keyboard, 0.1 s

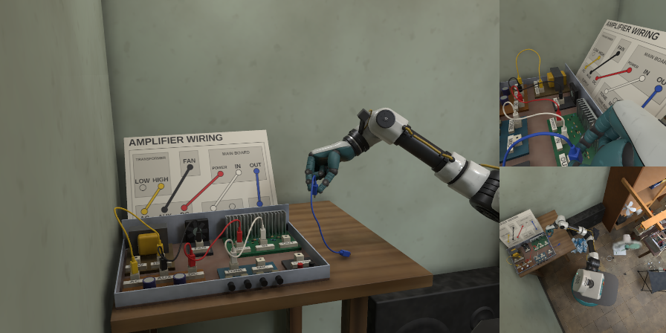R 155 280 988, -34 81 -49, -89 -11 43, 2, tips 16 34 124, 16 57 126, 7 45 63, -10 43 56, -22 42 51. Base. Camera 440, -1 22 98, 100 2 0

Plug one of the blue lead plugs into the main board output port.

> a12 f14 k1 e4 x2 thumb 0 2 0
